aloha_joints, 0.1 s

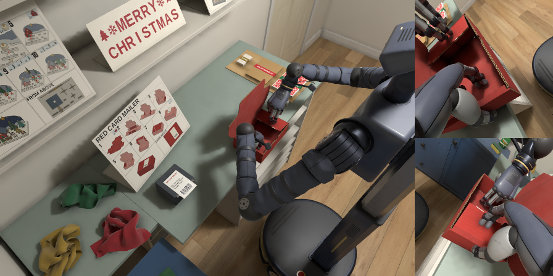R joints 41 31 -53 104 76 -76 -44, 426 -41 952, 0 0 -100, -14 99 0, 42, tips 15 19 125, 24 75 125, 7 77 125, -10 40 66, -21 39 60. L joints 22 42 -43 111 63 -72 -39, 401 142 881, -1 12 -99, -13 98 12, 50, tips 15 -14 124, 24 -80 125, 7 -79 125, -10 -40 66, -21 -39 60. Torso joints 798. Base. Camera -45 852 2033, 44 -42 -79, -69 -73 0
[0.383, 0.731, -0.749, 1.933, 1.107, -1.256, -0.677, 0.52, 0.015, -0.014, 0.124, 0.024, -0.080, 0.125, 0.007, -0.079, 0.125, -0.010, -0.040, 0.066, -0.021, -0.039, 0.060, 0.707, 0.544, -0.926, 1.822, 1.333, -1.329, -0.759, 0.44, 0.015, 0.019, 0.125, 0.024, 0.075, 0.125, 0.007, 0.077, 0.125, -0.010, 0.040, 0.066, -0.021, 0.039, 0.060, 0.798, 0.000, 0.000, 0.000]

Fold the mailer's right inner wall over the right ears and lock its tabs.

[0.385, 0.720, -0.770, 1.913, 1.078, -1.265, -0.677, 0.37, 0.014, -0.024, 0.123, 0.024, -0.078, 0.126, 0.006, -0.080, 0.126, -0.010, -0.040, 0.066, -0.021, -0.039, 0.060, 0.705, 0.526, -0.953, 1.791, 1.298, -1.326, -0.764, 0.47, 0.015, 0.018, 0.124, 0.023, 0.077, 0.126, 0.007, 0.079, 0.126, -0.010, 0.040, 0.066, -0.021, 0.039, 0.060, 0.797, 0.000, 0.000, 0.000]
